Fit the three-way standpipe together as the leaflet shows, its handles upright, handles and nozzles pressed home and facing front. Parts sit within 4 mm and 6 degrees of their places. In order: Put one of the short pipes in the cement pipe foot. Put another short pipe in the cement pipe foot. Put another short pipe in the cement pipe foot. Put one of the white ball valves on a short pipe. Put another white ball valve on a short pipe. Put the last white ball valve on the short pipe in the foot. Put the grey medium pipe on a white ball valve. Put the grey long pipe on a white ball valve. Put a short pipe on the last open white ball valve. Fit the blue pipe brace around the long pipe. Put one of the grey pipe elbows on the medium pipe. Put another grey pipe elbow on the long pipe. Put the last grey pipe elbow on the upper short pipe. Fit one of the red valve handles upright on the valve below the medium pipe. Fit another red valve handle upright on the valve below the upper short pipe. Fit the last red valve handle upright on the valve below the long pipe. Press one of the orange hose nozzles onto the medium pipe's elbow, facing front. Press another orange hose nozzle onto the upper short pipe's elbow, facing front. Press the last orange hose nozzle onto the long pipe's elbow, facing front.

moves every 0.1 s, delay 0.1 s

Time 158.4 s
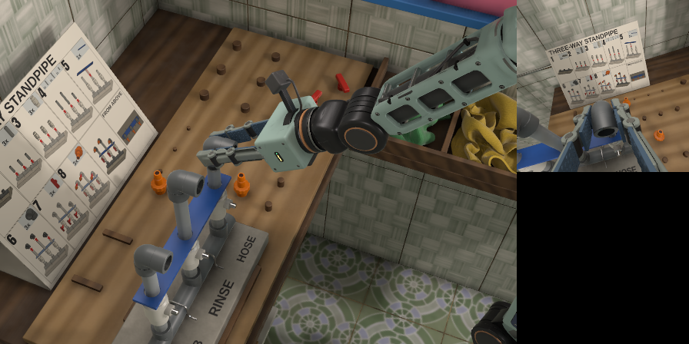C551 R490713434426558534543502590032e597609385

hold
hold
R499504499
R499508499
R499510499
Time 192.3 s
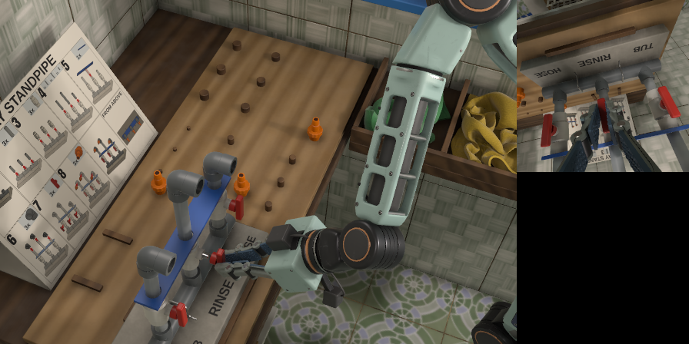C551 R494746402430565531461502408013e573642438

R494500502499499499500
R494499503499500498500
R493496503498500494500
R493494503497500491500
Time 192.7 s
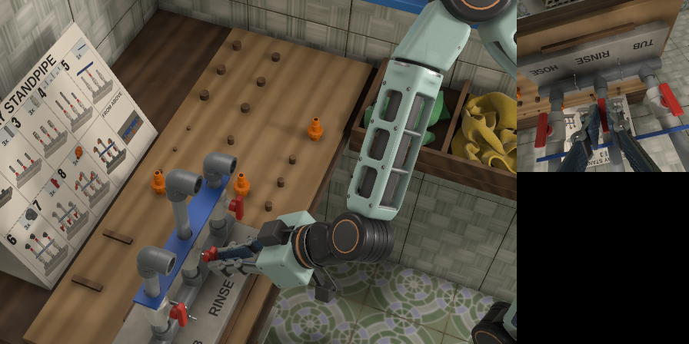C551 R491746403432567529461501408013e574642438

R493493503496500491500
R493494502496500493500
R494497502498500495500
R493499502499500497500
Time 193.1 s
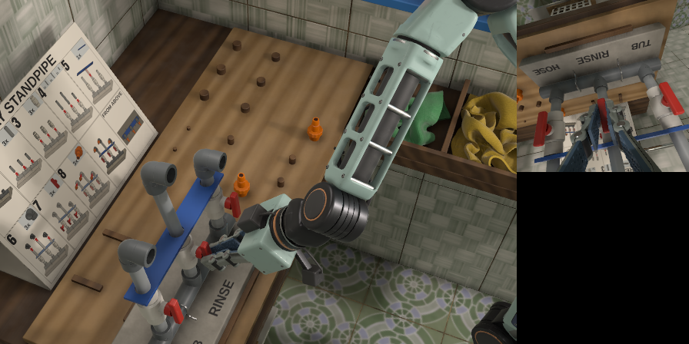C551 R488744404441577525462501408013e577638439

R493500503499500498500
R494501503
R498502501501500503500
R503504499502500506500
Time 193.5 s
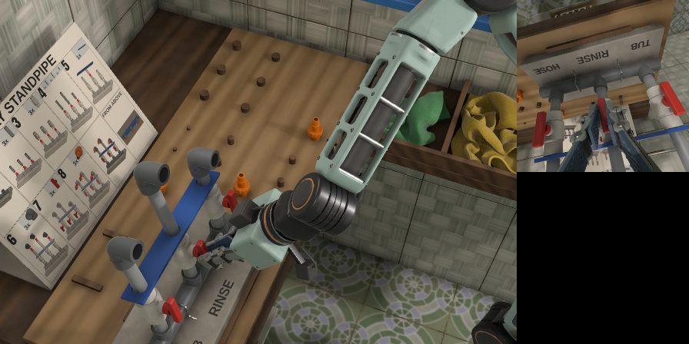C551 R487743404443578525462501408013e577638438

R506506498504500509500
R507507498505500511500
R506506498504500510500
R505504497503500507500
